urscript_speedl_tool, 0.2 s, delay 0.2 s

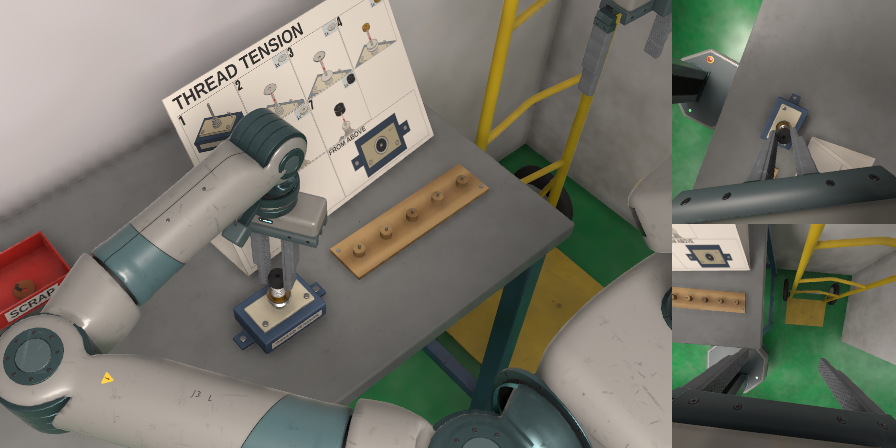R 422 858 963, 0 100 0, 81 0 59, 128. L -71 993 685, 0 100 0, -96 0 29, 24. Base. Camera 1097, 1 79 62, 100 -1 0

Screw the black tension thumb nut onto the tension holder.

speedl(in_tool([0.000, 0.000, 0.000, 0.00, 0.00, 0.00]), a=5) # right
rq_move(0) # right
speedl(in_tool([0.000, 0.000, 0.000, 0.00, 0.00, 0.01]), a=5) # left
rq_move(183) # left
set_base([0.000, 0.000, 0.00])
